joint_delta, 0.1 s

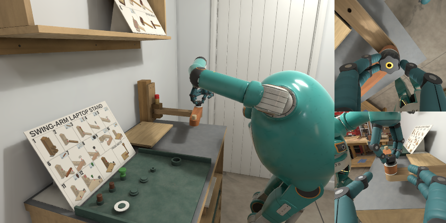R joints 49 57 -6 80 136 -91 18, 488 -227 181, -12 98 -17, 99 12 0, 70, tips 0 -44 145, 12 42 147, -12 43 147. L joints 121 19 -70 69 98 -98 129, 473 -115 178, 3 0 -100, -62 -79 -2, 36, tips 0 28 146, 12 -25 147, -12 -26 147. Torso joints 438. Base. Camera 39 1124 510, 45 -85 -29, -89 -46 -3

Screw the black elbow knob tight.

R500499499498499499499501t500500500i500500500m500500500 L501500494497504503562484t500488495i500506497m500507497 B500500500
